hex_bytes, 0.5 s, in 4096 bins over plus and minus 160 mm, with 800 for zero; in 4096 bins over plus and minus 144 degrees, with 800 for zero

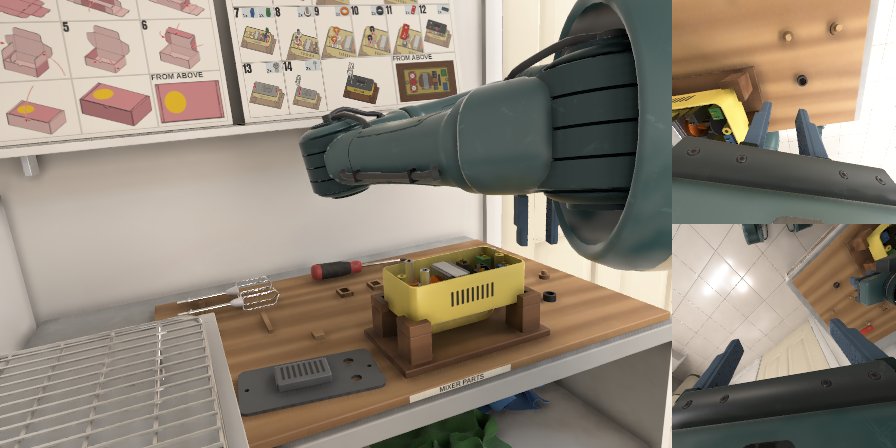R 485 -23 615, 0 100 0, -99 0 16, 110. L 278 208 646, 0 100 -1, 100 0 -4, 31. Base. Camera 1213, -2 25 97, 100 9 0

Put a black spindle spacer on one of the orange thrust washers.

8008008008008008000008D692EAE07FF801857B6B800800800
